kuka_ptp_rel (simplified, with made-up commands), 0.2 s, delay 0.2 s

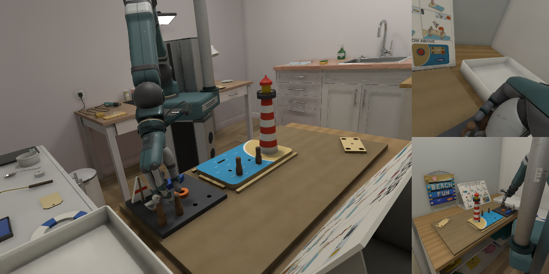R joints -29 39 104 -3 31, 596 326 947, -3 34 -94, 100 7 0, 11, tips 15 29 124, 15 65 126, 6 43 74. Torso joints 670. Base. Camera 1003 603 1239, -86 -39 -34, -37 92 -12

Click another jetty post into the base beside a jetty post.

PTP_REL {A1 0.02, A2 0.10, A3 -0.08, A4 -0.02, A5 -0.01}
GRIP(8.8)
SET_thumb({thumb_x 0.1, thumb_y 2.7, thumb_z -0.1})
SET_index({index_x 0.7, index_y -3.1, index_z 0.0})
